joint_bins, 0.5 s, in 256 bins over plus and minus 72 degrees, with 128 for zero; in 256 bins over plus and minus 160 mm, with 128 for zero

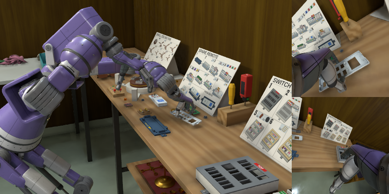R joints 150 58 -72 110 -93 100 -129, 497 -226 309, 0 0 -100, 100 0 0, 96, tips 15 -12 123, 21 106 124, 4 106 125, -13 107 122. L joints 125 32 -98 83 54 -87 99, 658 190 24, 0 0 -100, -72 -70 0, 30, tips 15 -16 111, 16 -77 110, 6 -45 63, -10 -43 55. Torso joints 290. Base. Camera 744 -1393 696, -16 93 -34, 99 16 -3

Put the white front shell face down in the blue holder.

128 128 128 128 128 128 128 255 128 128 128 128 128 128 128 128 128 128 128 128 137 137 135 159 135 113 129 39 128 128 128 128 128 128 128 128 128 128 128 128 128 128 128 128
